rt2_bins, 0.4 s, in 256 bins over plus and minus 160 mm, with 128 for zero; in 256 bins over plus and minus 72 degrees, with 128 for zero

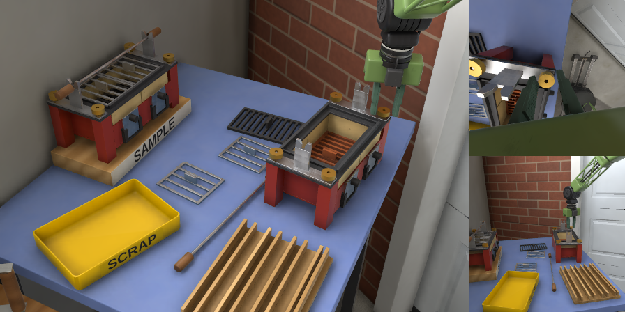R 923 -263 126, 0 0 -100, -49 -87 0, 35. Base. Camera 64 416 797, 74 -29 -60, -35 -94 1

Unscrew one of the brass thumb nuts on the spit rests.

0 128 128 128 128 128 112 172 128 128 128
